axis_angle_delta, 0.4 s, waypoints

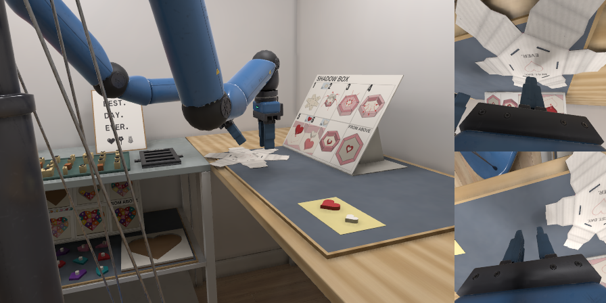R 508 -221 94, 1 -1 -100, 74 68 0, 28. L 639 -72 68, 21 -54 -82, 93 36 0, 0. Base. Camera -394 -588 307, 85 47 -23, 48 -88 -4

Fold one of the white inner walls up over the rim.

right position: 0.1 0.9 -3.7; rotation: 0.37 0.32 -0.87 0.9; gripper: 2.9
left position: 0.0 0.0 0.0; rotation: 0.58 -0.32 0.75 0.1
base: 0.0 0.0 0.0
